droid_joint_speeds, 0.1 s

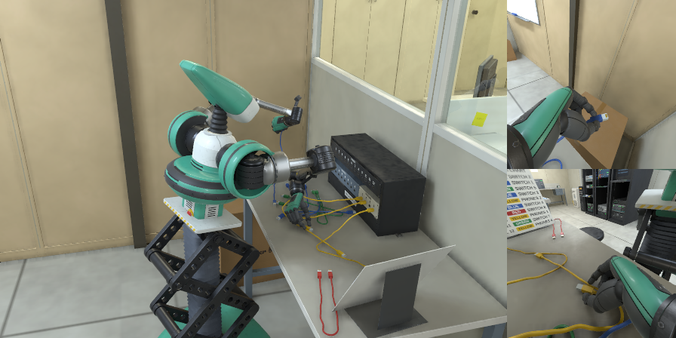R joints 99 8 -125 83 -69 105 69, 377 -143 779, 13 -61 -78, -96 -26 4, 9, tips 15 29 124, 16 64 125, 6 43 74, -10 40 66, -21 39 60. L joints 121 31 -128 75 -114 100 0, 645 377 992, 58 43 -69, 59 -81 0, 1, tips 17 -36 124, 18 -58 125, 7 -45 63, -10 -43 56, -22 -42 51. Torso joints 212. Base. Camera -732 -1405 1776, 51 76 -41, 83 -56 0

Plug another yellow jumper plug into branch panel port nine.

[-0.03, -0.02, -0.01, -0.04, -0.02, -0.01, -0.02, 0.90, 0.000, 0.000, 0.000, 0.000, 0.000, 0.000, 0.000, 0.000, 0.000, 0.000, 0.000, 0.000, 0.000, 0.000, 0.000, 0.00, 0.00, 0.00, 0.00, 0.00, 0.00, 0.00, 1.00, 0.017, 0.009, 0.000, 0.005, 0.008, -0.011, 0.000, 0.000, 0.000, 0.000, 0.000, 0.000, 0.000, 0.000, 0.000, 0.000, 0.000, 0.000, 0.00]
